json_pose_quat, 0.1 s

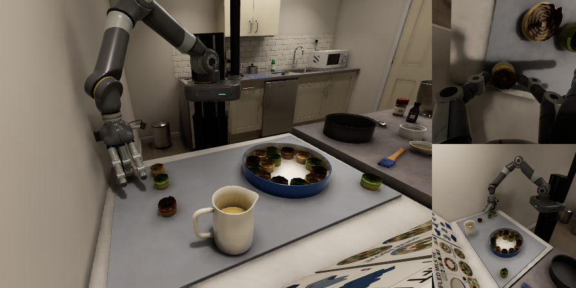R 587 -237 53, 3 2 -100, 77 63 4, 49, tips 0 -38 176, 30 125 157, 0 35 178, -30 125 157. Base. Camera 1183 153 435, -90 -9 -43, -8 100 -4
{"arm": {"position": [0.587, -0.237, 0.053], "rotation": [0.009, 0.429, 0.903, 0.015], "gripper": 0.049, "thumb": [0.000, -0.038, 0.176], "index": [0.030, 0.125, 0.157], "middle": [0.000, 0.035, 0.178], "ring": [-0.030, 0.125, 0.157]}, "base": [0.000, 0.000, 0.000]}

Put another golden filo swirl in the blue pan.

{"arm": {"position": [0.587, -0.237, 0.065], "gripper": 0.034, "thumb": [0.000, -0.035, 0.176], "index": [0.030, 0.118, 0.163], "middle": [0.000, 0.030, 0.177], "ring": [-0.030, 0.119, 0.162]}}
